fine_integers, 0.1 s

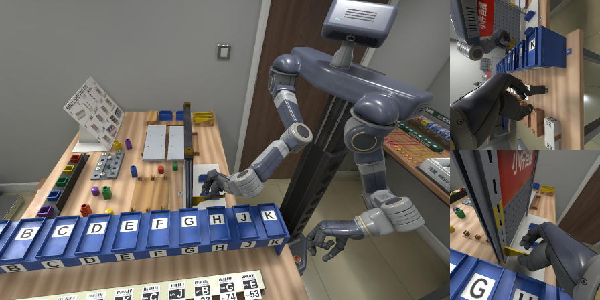R 528 30 976, 44 -16 -88, -32 -95 1, 17, tips 15 31 124, 23 63 126, 6 63 125, -10 40 67, -22 39 60. L 317 388 1011, 46 27 -85, -46 89 3, 18, tips 15 -30 124, 24 -63 126, 6 -63 125, -9 -40 65, -21 -39 60. Base. Camera 762 523 1610, -40 -68 -61, -89 44 10
52824,3032,97639,29243,-4834,7271,1713,1469,3073,12401,2320,6299,12578,623,6274,12527,-1048,4048,6712,-2180,3942,5953,31730,38785,101100,-6059,25285,2170,1777,1510,-3029,12445,2354,-6292,12556,638,-6320,12493,-944,-3974,6539,-2140,-3903,5988,0,0,0

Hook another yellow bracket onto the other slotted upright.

51853,3243,99457,29224,-4845,7284,1737,1445,3070,12480,2318,6306,12577,626,6285,12528,-1031,4050,6597,-2157,3935,5946,31703,38785,101103,-6060,25283,2172,1766,1470,-3012,12448,2352,-6298,12555,551,-6338,12491,-945,-3973,6548,-2111,-3842,5981,8,-3,-2
